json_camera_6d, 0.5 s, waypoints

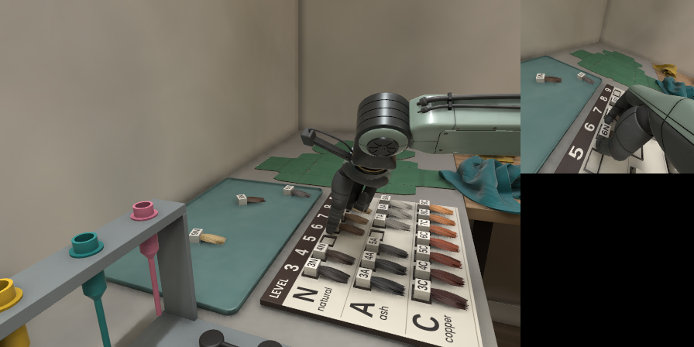R 147 89 703, -24 87 43, 41 -31 86, 19, tips 20 30 148, 20 82 150, 8 53 81, -13 49 71. Base. Camera 1149, -3 -95 -32
{"arm": {"position": [0.147, 0.089, 0.703], "rotation": [-0.881, -0.379, 0.282, 0.408, -0.307, 0.860], "gripper": 0.019, "thumb": [0.020, 0.030, 0.148], "index": [0.020, 0.082, 0.150], "middle": [0.008, 0.053, 0.081], "ring": [-0.013, 0.049, 0.071]}, "base": [0.000, 0.000, 0.000]}

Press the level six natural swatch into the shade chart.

{"arm": {"position": [0.143, 0.083, 0.676], "rotation": [-0.867, -0.389, 0.311, 0.409, -0.200, 0.890], "gripper": 0.015, "thumb": [0.020, 0.034, 0.147], "index": [0.020, 0.079, 0.149], "middle": [0.008, 0.052, 0.090], "ring": [-0.013, 0.049, 0.079]}, "base": [0.000, 0.000, 0.000]}
